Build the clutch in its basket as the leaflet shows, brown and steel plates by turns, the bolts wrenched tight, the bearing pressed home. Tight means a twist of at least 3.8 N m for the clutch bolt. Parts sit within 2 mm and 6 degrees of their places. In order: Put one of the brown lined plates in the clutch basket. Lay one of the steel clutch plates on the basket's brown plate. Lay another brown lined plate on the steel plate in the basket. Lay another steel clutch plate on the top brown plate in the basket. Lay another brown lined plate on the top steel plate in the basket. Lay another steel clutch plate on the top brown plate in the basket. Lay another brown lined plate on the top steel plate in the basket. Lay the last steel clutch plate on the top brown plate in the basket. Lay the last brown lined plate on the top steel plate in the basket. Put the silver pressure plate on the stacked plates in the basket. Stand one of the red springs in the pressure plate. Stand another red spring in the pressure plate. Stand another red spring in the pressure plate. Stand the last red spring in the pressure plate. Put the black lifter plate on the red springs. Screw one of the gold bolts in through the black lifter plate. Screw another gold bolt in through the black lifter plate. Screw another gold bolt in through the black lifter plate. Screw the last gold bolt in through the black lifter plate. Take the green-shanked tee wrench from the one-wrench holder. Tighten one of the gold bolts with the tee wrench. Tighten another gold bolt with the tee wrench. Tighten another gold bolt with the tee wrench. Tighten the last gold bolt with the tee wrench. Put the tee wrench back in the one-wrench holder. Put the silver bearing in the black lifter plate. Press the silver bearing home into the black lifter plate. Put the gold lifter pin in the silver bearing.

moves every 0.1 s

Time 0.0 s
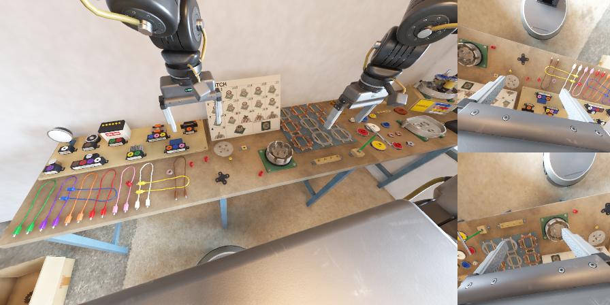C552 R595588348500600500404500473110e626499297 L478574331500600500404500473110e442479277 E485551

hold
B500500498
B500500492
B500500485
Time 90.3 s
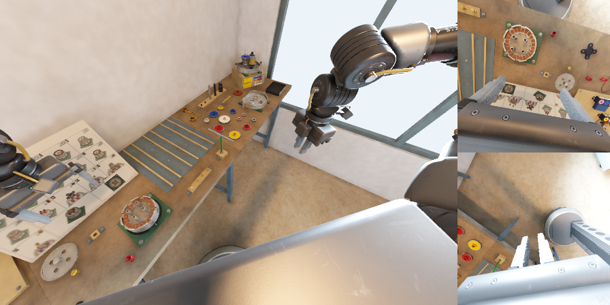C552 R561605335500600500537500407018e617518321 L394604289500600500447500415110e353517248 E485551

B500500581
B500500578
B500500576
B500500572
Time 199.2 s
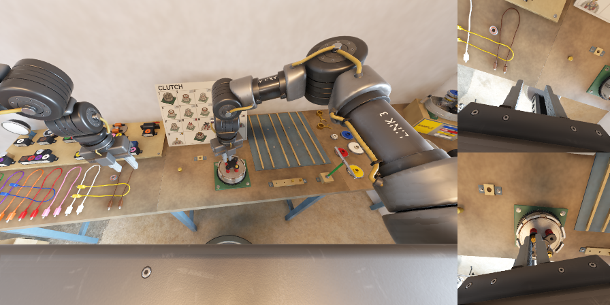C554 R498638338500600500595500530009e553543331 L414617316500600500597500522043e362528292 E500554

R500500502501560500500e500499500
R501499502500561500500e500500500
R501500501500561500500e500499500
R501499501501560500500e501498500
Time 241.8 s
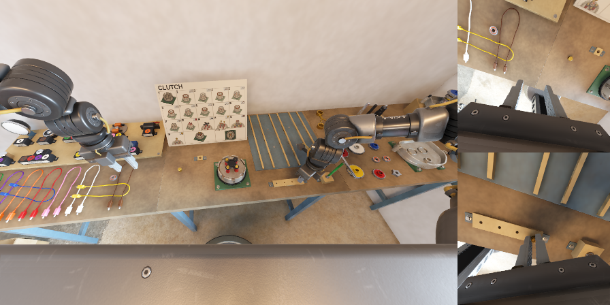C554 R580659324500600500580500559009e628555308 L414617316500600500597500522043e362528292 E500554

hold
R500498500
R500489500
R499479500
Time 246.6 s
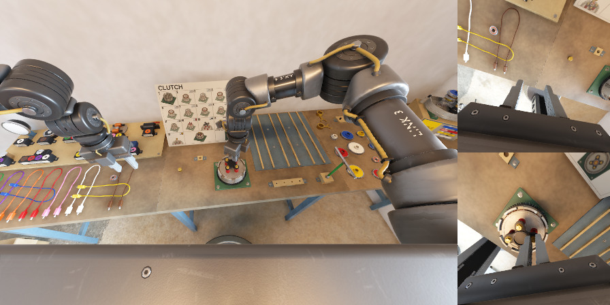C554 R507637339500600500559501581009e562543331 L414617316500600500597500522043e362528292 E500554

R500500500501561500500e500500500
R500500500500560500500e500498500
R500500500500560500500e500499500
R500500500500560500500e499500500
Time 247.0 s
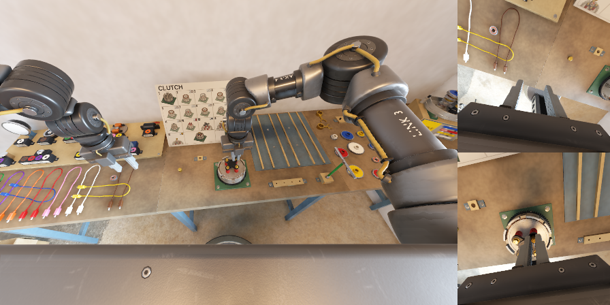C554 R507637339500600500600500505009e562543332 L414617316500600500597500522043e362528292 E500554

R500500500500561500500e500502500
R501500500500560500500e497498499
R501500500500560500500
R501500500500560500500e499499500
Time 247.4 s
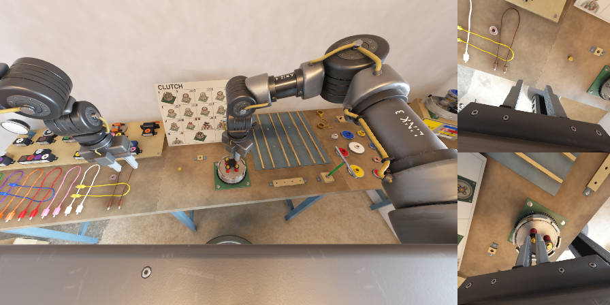C554 R507637339500600500566500425009e563543331 L414616316500600500597500522043e362528292 E500554

R501500500499560500500e499498500
R500500500500561500500e498499500
R501500500500560500500e500501500
R501500500500560500500e500500500
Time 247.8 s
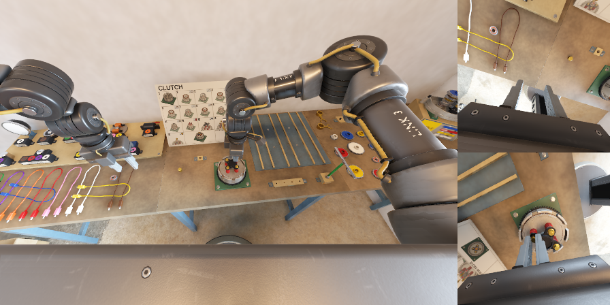C554 R507637339500600500483500401009e562543331 L414617316500600500597500522043e362528292 E500554

R501500500499561500500e500499500
R501500500500561500500
R501500500500553500510e501507500
R501500500500511500500
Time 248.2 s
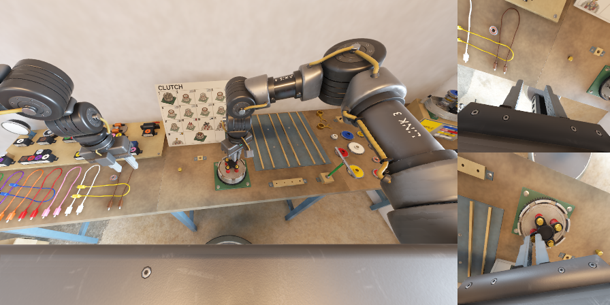C554 R507637339500600500419500441009e562544332 L414616316500600500597500522043e362527292 E500554

R500500500500466500500
R499500500500443500500
R500500500500440500500e494485498
R500499500500439500500
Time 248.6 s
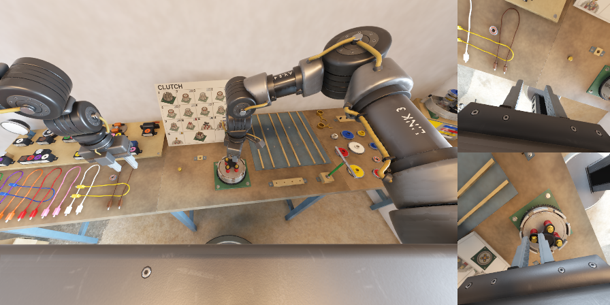C554 R507637339500600500487500401019e561540331 L414616316500600500597500522043e362528292 E500554

R500499499500439500500
R500500499500440500500
R500500500500440500500e492485497
R500500501500439500500
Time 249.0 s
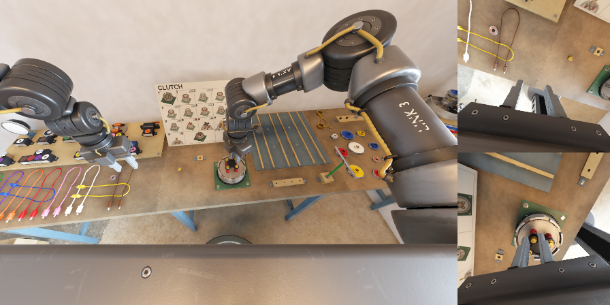C554 R507637339500600500569500428019e558535330 L414617316500600500597500522043e362528292 E500554

R500500500500439500500
R500500500500440500500
R500499500500440500500e492486496
R500499500500439500500
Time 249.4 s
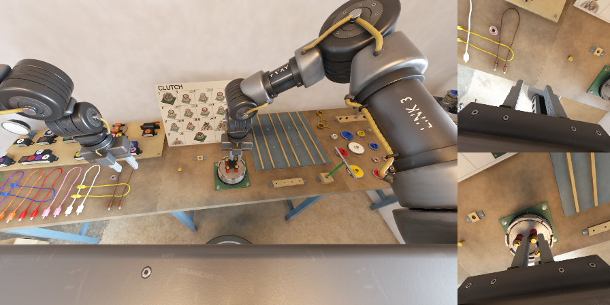C554 R507637339500600500600500509019e555529328 L414617316500600500597500522043e362528292 E500554

R500500499500440500500e497494498
R500500500500440500500e501500500
R501500500500440500500e501500500
R501500500500440500500e501500500
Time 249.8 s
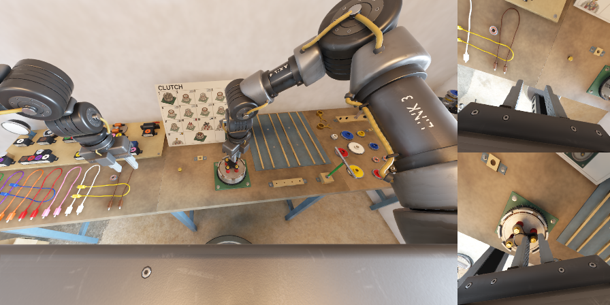C554 R507637339500600500555500583019e554528328 L414617316500600500597500522043e362528292 E500554

R500500500500439500500e500500500
R500500500500440500500e502502501
R500500500500440500500
R500500500500439500500e500500500
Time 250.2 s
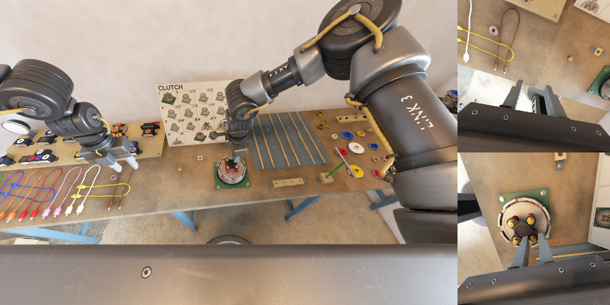C554 R507637339500600500469500595019e554528328 L414617316500600500597500522043e362528292 E500554

R500499500500440500500
R500500500500440500500e502502501
R500500500500448500481
R500500499500490500500
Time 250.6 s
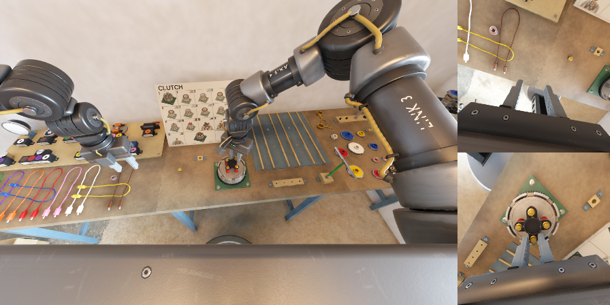C554 R507638339500600500412500548013e554528328 L414617316500600500597500522043e362528292 E500554

R500500500500534500500
R500500499499556500500
R500500500500562500500
R500500500500561500500
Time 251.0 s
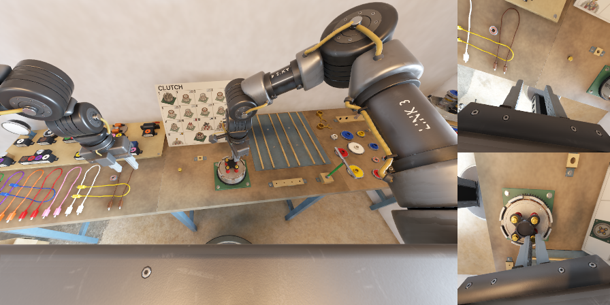C554 R507637339500600500473500596009e557532329 L414617316500600500597500522043e362528292 E500554

R500500500500561500500
R500500500500560500500
R500500500500560500500
R500500500501560500500e506511502
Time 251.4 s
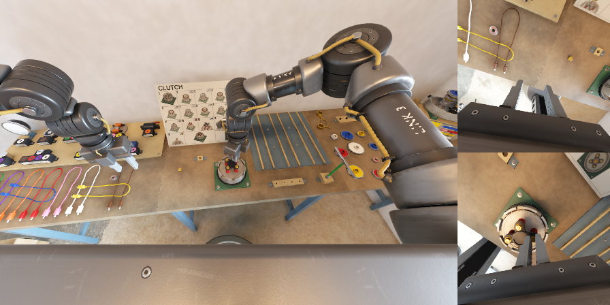C554 R507638339500600500559500581009e560539331 L414617316500600500597500522043e362528292 E500554

R500500500501560500500
R500500500500560500500
R500500501500560500500e503508501
R500500501500560500500e500500500
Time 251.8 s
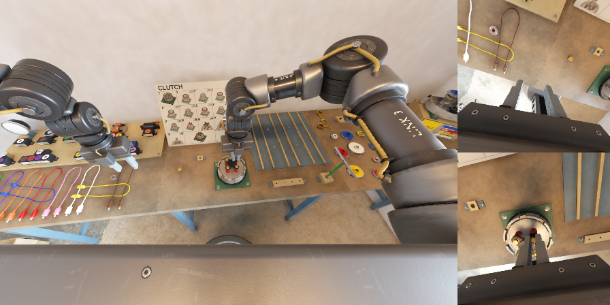C554 R507637339500600500600500504009e562543332 L414617316500600500597500522043e362528292 E500554

R500500501500559500500
R501500501500560500500e500498500
R501499501500561500500
R501499501500560499500e499498500
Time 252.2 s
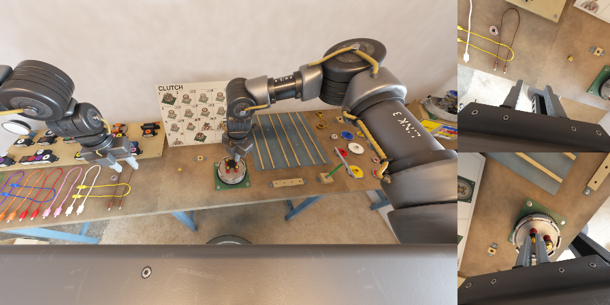C554 R507638339500600500566500425009e563544332 L414617316500600500597500522043e362528292 E500554

R501499500500559499500e497496499
R501499500500560500500e498496499
R501499500500561500500e501499500
R501499500500560500500e499501500
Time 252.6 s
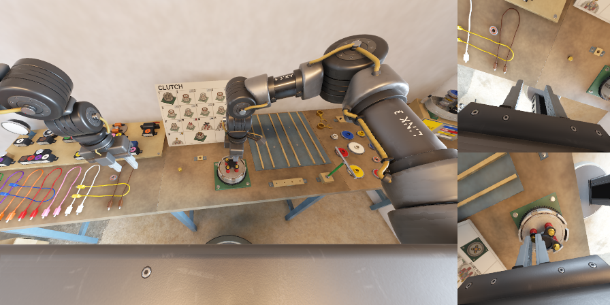C554 R507637339500600500483500401009e562543331 L414617316500600500597500522043e362528292 E500554

R501499500500561500500e500499500
R501499500500560500500e500501500
R501499500500556500500
R501499500500536500500
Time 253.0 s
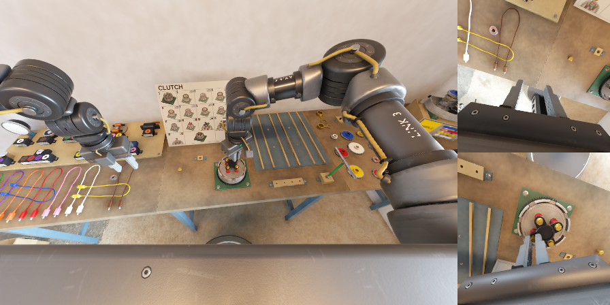C554 R507637339500600500416500446009e563545331 L414617316500600500597500522043e362528292 E500554

hold
R501499500500502500500
hold
R501499500500495500510
